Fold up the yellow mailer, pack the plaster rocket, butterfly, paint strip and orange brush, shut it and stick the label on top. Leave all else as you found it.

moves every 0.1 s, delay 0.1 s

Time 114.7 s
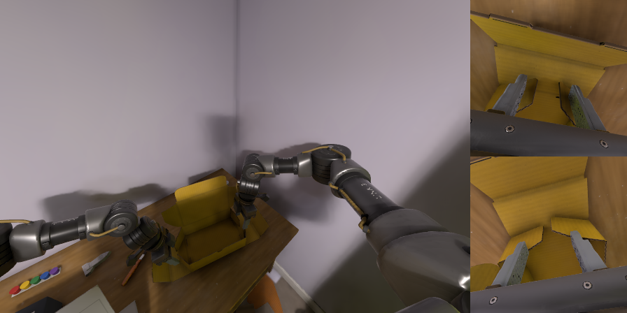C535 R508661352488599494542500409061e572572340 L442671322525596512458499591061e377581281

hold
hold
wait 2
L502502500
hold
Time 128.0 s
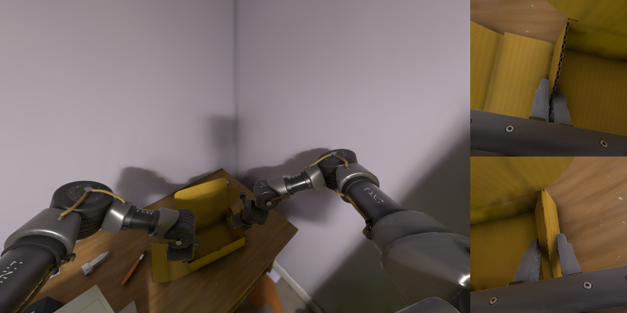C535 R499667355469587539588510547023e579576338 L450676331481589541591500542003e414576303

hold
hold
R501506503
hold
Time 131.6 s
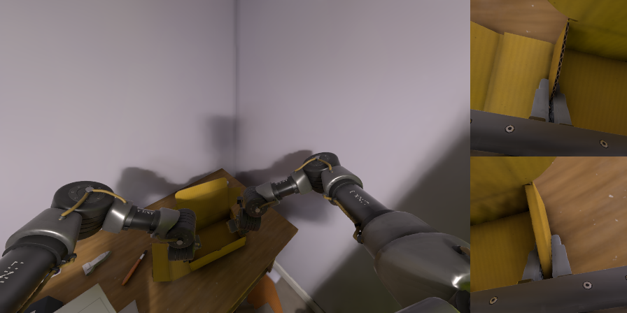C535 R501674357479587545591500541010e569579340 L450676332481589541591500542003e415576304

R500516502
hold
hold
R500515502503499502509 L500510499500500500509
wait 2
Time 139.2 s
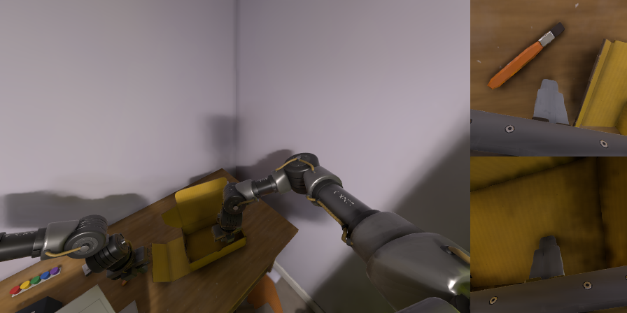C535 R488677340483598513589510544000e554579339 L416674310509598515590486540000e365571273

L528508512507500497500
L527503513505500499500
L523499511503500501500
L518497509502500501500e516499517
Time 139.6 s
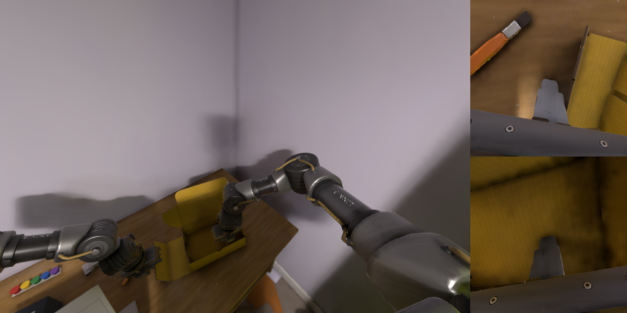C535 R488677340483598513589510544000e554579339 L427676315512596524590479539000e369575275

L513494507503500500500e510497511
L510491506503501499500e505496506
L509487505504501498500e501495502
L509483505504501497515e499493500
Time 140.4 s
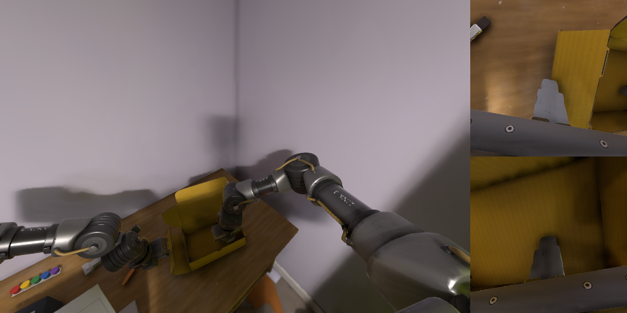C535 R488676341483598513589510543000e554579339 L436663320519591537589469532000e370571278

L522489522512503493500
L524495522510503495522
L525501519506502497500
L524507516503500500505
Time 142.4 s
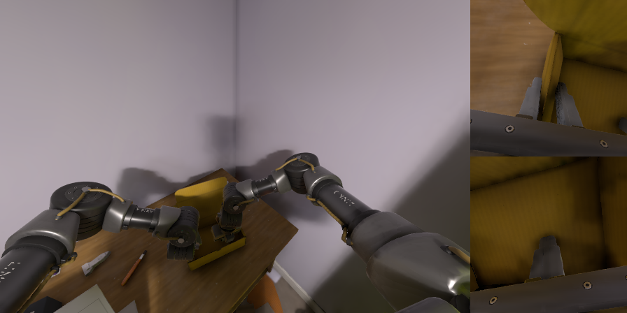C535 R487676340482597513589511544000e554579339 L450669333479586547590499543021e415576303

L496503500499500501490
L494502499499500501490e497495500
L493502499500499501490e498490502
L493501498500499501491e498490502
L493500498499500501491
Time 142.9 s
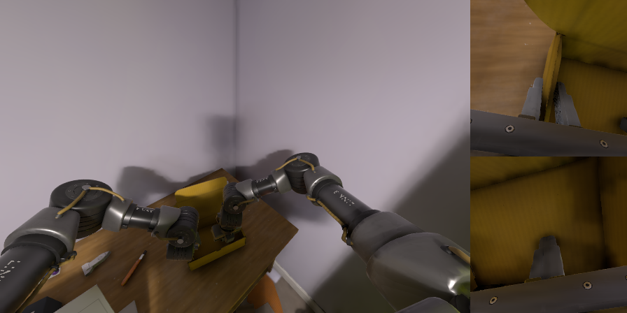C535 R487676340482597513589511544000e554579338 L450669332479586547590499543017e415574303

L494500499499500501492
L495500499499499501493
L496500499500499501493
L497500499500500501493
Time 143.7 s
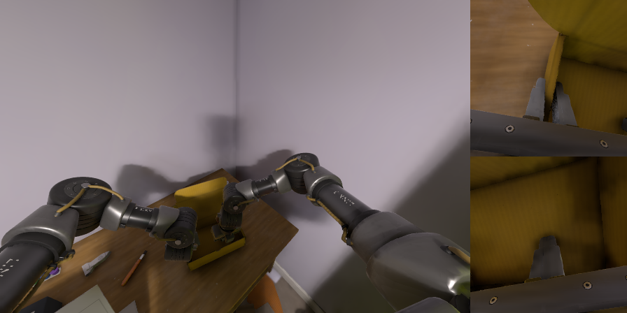C535 R487676340482597513589511544000e554579338 L449669332479586547591499542011e415573303

L498500499500499501500
hold
hold
hold
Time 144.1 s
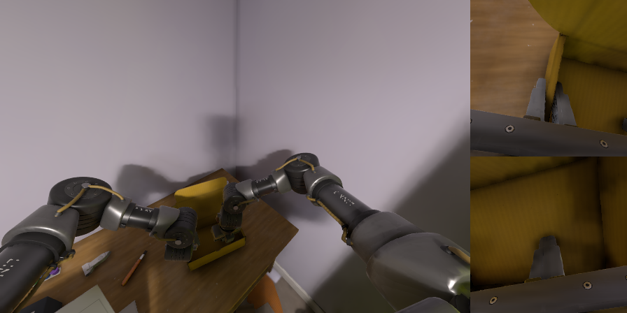C535 R487676340482597513589511544000e554579338 L449669332479586547591499542010e415573303

hold
hold
L499500500500499501506
L499501500
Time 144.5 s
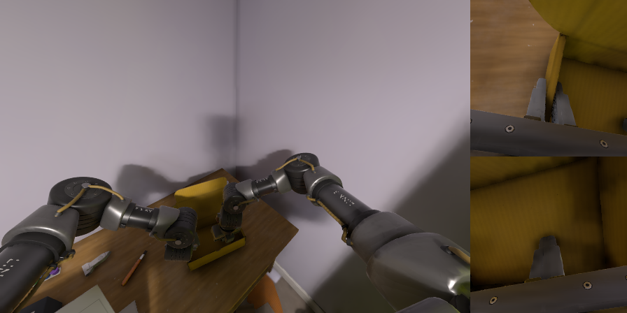C535 R487676340482597513589511544000e554579338 L449669332479586547591499542010e415573303

L499505500
L499510500
L499515500
L499520500
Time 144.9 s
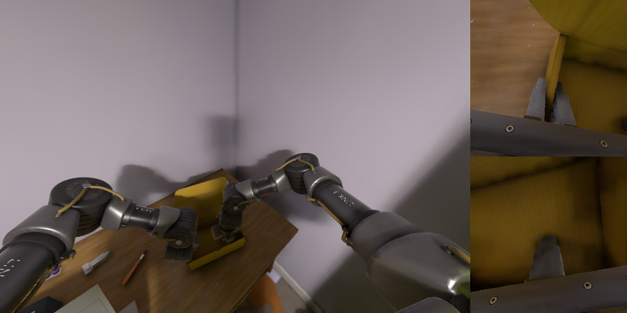C535 R487677341482597513589511544000e554580339 L449669333479586547591499543010e415574304

L499520499
L499517499
L499518499
L499519500
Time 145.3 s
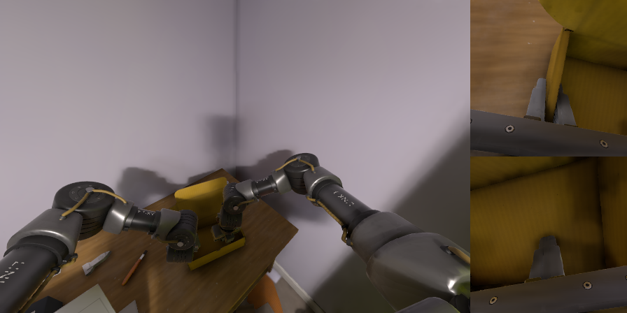C535 R487677341482597514589511544000e554580339 L449673333478586546590500543010e415576303

L499520500
L499520500
L499519501
hold
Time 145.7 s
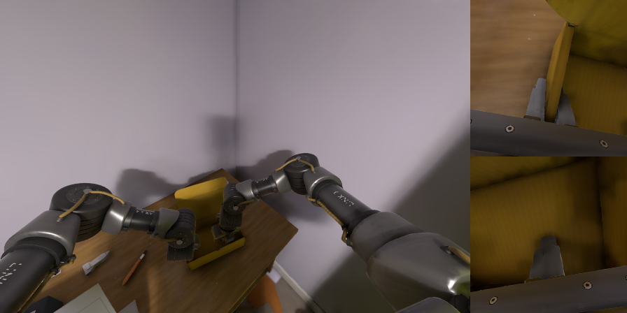C535 R487677341482597514589511544000e554580339 L449675333480588543590500543010e414577303

hold
L498517502504500502509
hold
hold
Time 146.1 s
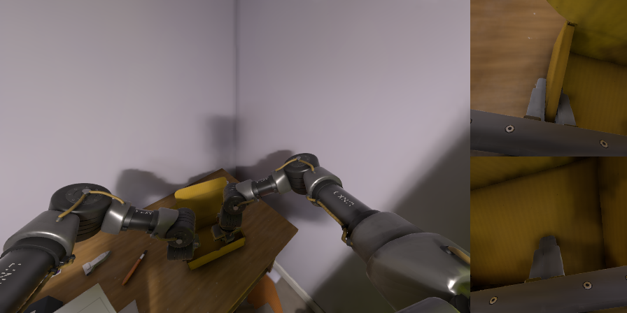C535 R487676341481597514589511544000e554580339 L449675333480588542590500543010e414577303

hold
L498516503
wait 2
R502497499 L498513503507500503492
R502481499 L498511503
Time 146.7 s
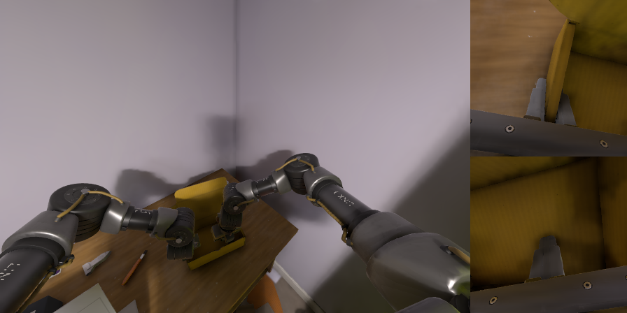C535 R487676341482597514589511543000e554580339 L449675332480589541590500543010e413577303

R501462501 L498508503
R503451500500500500510 L498506503
R515451501500500499509 L498503503
R530460503500500498519 L495502503
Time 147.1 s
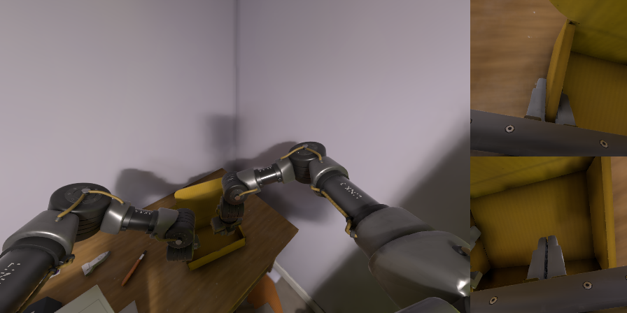C535 R490658340482597513589510544010e558567341 L449674332480588543590500543009e414577302

R544473506501500497500e532474501 L485503505504498502500
R553483506501500496525 L472504506503496502500
R555489505501501496500 L464504506502495502500e476497493
R556489505501501496512 L460504506503494502500
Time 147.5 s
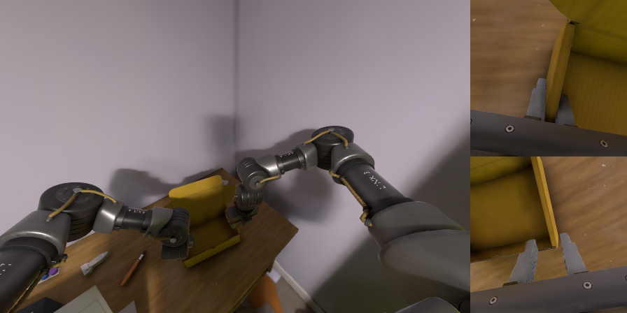C535 R506649342486598515590506544033e569558340 L442673333478587543589499547009e410575301

R555490505502500496500 L461504506503495502500
R552491505502500496500 L461505505502495502500
R533495503 L461505506502495502500
R513499501 L461505506502494502500
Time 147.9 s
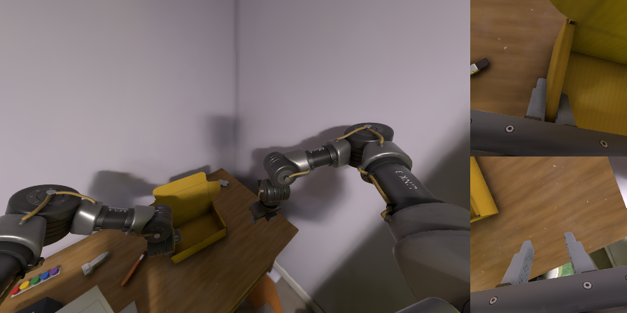C535 R528645344490598517590501543045e589554337 L428674336474587542585500553009e400574297

L460505506502494502500
R498501500500500499500 L462505506502495502500
L474505503
L488504501503499502519
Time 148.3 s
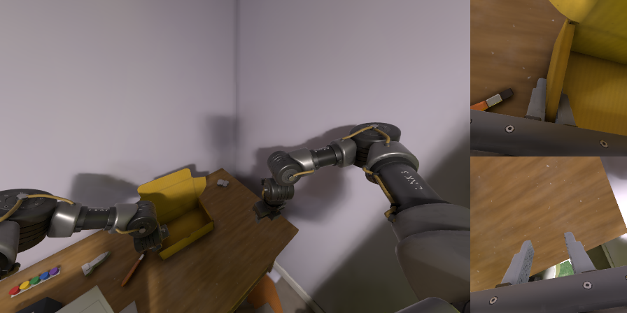C535 R530645345491598517590501543045e592554336 L414674338471587539580500560009e390572292

hold
hold
hold
hold
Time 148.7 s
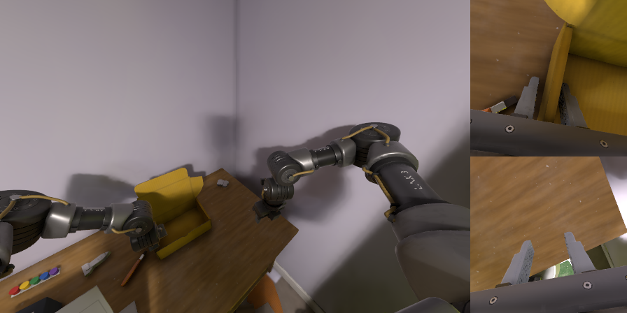C535 R529645345491598517590501543045e592554336 L412674339471587540580499560028e389572292

hold
R500501498
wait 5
R500500498
hold
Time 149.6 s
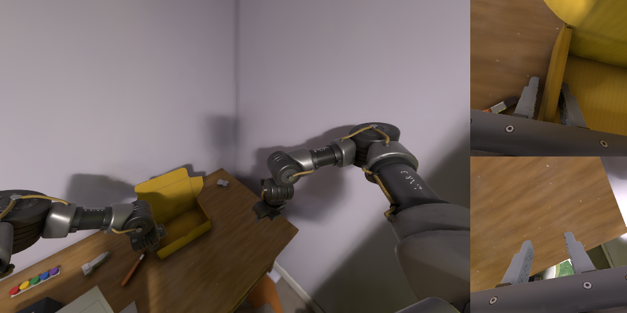C535 R529645344491598517590501543045e592554336 L412674339471587540580500560028e389572292

hold
hold
L500493500500502500500e502493502
L500479501497503499500
L503464497493502495500
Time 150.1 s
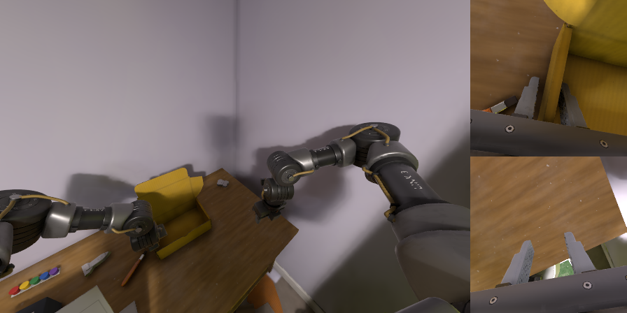C535 R529645344491598517590501543045e592554336 L413673338471587539580500559028e389571292

L507459486488502491505
L497462476486509491500
L484470470486518493512
L470481467488525494500
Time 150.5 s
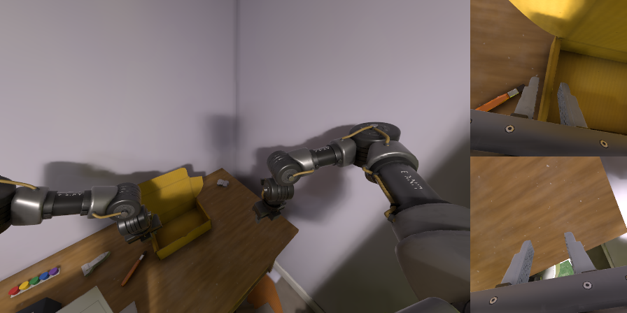C535 R529645344491598517590501543045e592553336 L413658335482594528584500554033e382557288

L462488469490529495506
L456495476494532497500e464491460
L455499485498534499506e471499464
L455502491499534500500e477506470
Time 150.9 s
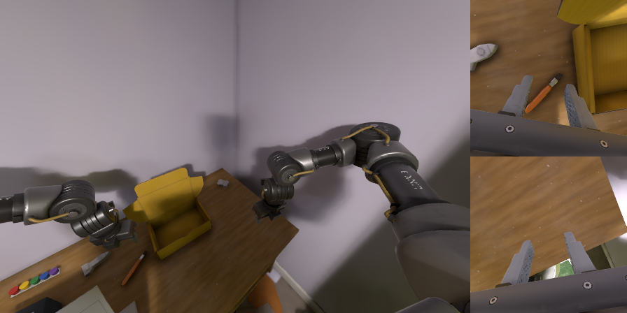C535 R530644344491598517590501543045e593553336 L399652323497598519598500518046e365550271

L454503494500534500507e481513473
L453505495500534500500e486511479
L454507493500533500500
L457511493500530501500
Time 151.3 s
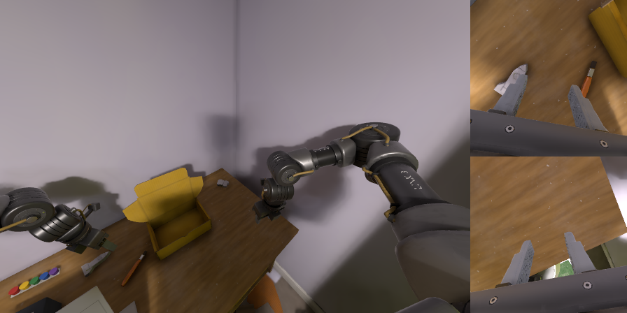C535 R529645344491598517590501543045e592553336 L378653321507598517594499466059e354553255

L463517493501524501500e500515501
L478514494500515500500e501516506
L492506497500506500500
hold
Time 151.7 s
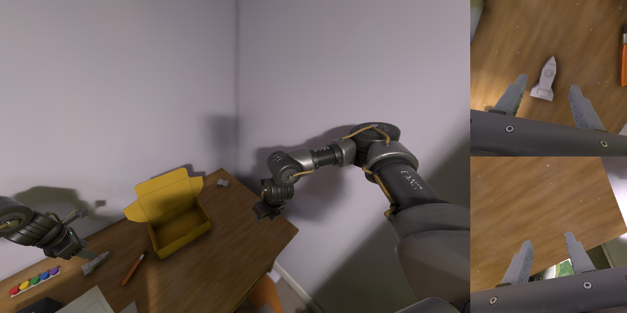C535 R529645344491598517590501543045e592553336 L365658319512598515581499441059e352557252

hold
hold
hold
L501500498
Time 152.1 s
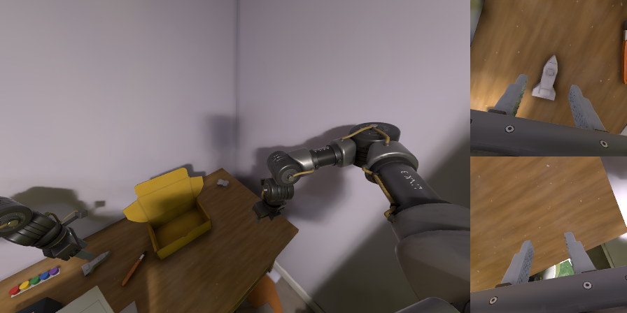C535 R529645344491598517590501543045e592554336 L365658319511598515581500441059e352557252

L502500497
L502499496
hold
hold
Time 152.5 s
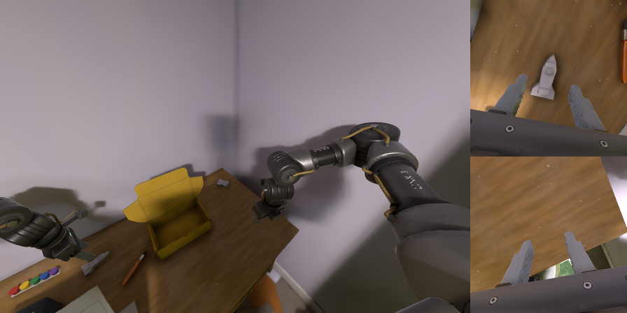C535 R529645344491598517590501543045e592554336 L365658318511598515581500441059e352557252

hold
L501517498
L501534497500501500496
L501541496
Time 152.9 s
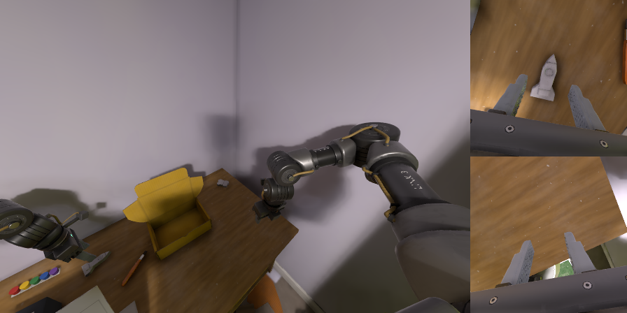C535 R529645344491598517590501543045e592554336 L365662318511598515580500441059e352558252

L500535498500501500500
L501527498500501500497
L501518498
L502509498
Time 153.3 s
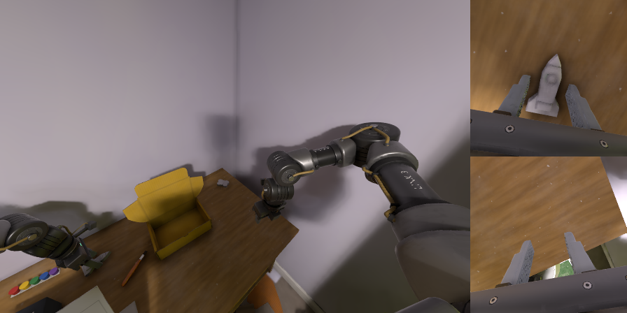C535 R529645344491598517590501543045e592554336 L365675317512598514580499439052e355566255

hold
hold
L500500498501500501496
hold
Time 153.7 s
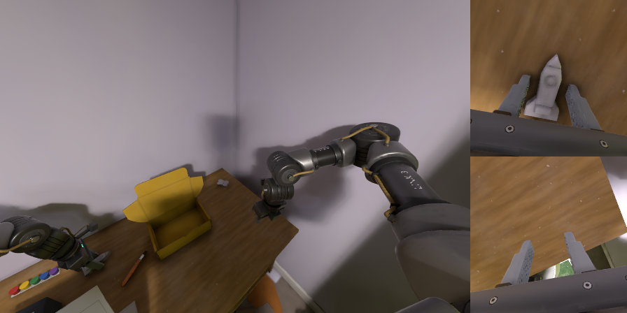C535 R529645344491598517590501543045e592554336 L365677318512598515579499439048e355568256

L501500498500500500496
hold
L501500499500500500496
hold
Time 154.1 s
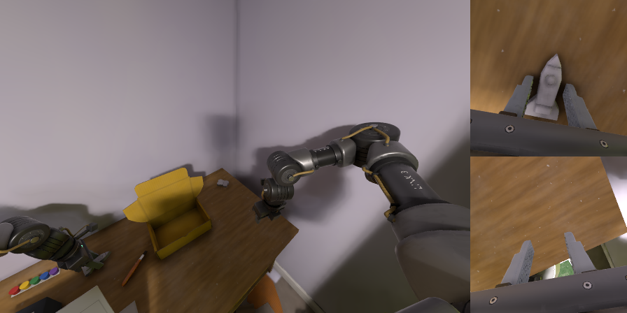C535 R529645344491598517590501543045e592554336 L365677318512598515579500439040e355568256

L501500499500500500496
hold
L501500498500500500496
hold
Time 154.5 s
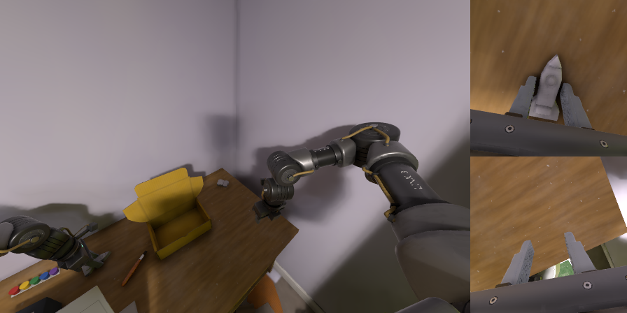C535 R529645344491598517590501543045e592554336 L365677318512598515579500439032e355568256

L501500498500500500496
L501500499
L501500499500500500496
hold
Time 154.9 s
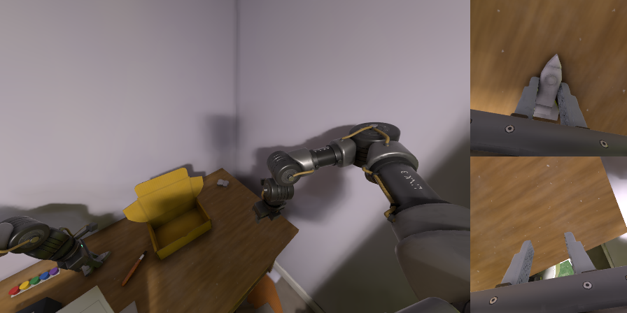C535 R529645344491598517590501543045e592554336 L365677318512598515579500439027e355568256

L501500498500500500496
hold
L501499498500500500496
L500492499
L500483499
L501472499
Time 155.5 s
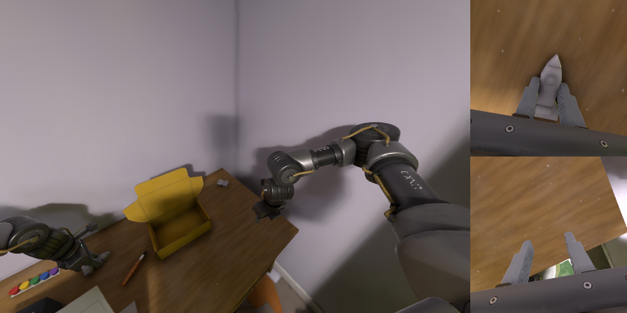C535 R529645344491598517590501543045e592554336 L365676317512598515579499439026e354567255

L501465498
L501459498
L501459499
L501473499
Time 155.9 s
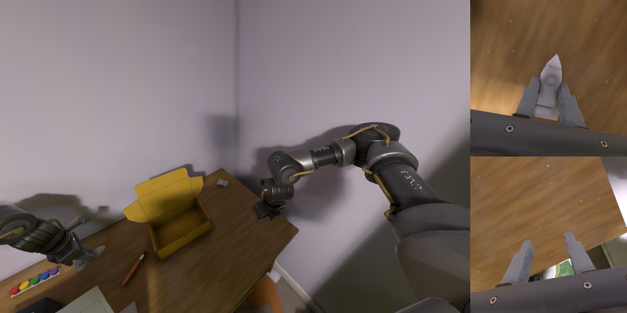C535 R529645344491598517590501543045e592554336 L365662317512598515579500439026e352560252

hold
L501500498
hold
hold
